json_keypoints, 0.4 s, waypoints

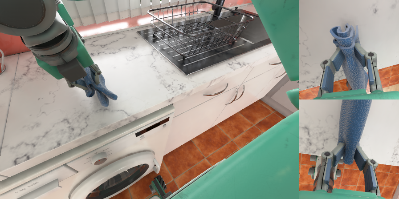R 406 -27 1036, 34 -15 -93, 2 -99 16, 17. L 572 -26 1034, 0 -16 -99, 1 -99 16, 17. Base. Camera 112 -40 1259, 57 -31 -76, -48 -88 0
{"right": {"points": [365.3, -9.3, 1147.0, 405.9, -8.7, 1032.6, 406.6, -45.1, 1038.6]}, "left": {"points": [571.9, -6.4, 1152.4, 572.2, -43.9, 1036.9, 571.8, -7.3, 1031.0]}, "base": [0.0, 0.0, 0.000]}

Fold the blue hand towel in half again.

{"right": {"points": [365.4, 52.0, 1103.3, 406.0, 39.9, 990.1, 406.6, 11.4, 997.2]}, "left": {"points": [572.0, 57.6, 1108.4, 572.6, 13.9, 995.7, 572.1, 42.1, 988.5]}, "base": [-0.1, 0.1, -0.001]}
